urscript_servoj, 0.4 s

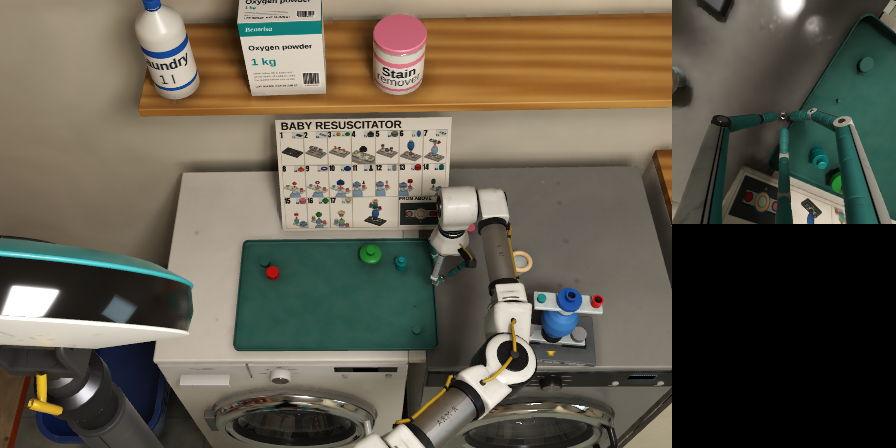R joints 76 52 -71 58 -102 90 94, 637 -427 39, 0 0 -100, -1 100 0, 21, tips 0 -17 199, 15 9 200, -15 9 199. Torso joints 363. Base. Camera -194 -260 1564, 54 5 -84, 4 -100 -4
servoj([1.3255, 0.9078, -1.2418, 1.0198, -1.7741, 1.5736, 1.6431])
rq_move(224)
set_thumb([0.000, -0.017, 0.199])
set_index([0.015, 0.009, 0.200])
set_middle([-0.015, 0.009, 0.199])
set_torso([0.363])
set_base([0.000, 0.000, 0.0000])

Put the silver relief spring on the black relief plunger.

servoj([1.3084, 0.9013, -1.2430, 1.0070, -1.7757, 1.5521, 1.6370])
set_thumb([0.000, -0.016, 0.199])
set_index([0.015, 0.009, 0.199])
set_middle([-0.014, 0.008, 0.199])
set_base([0.000, 0.000, -0.0001])
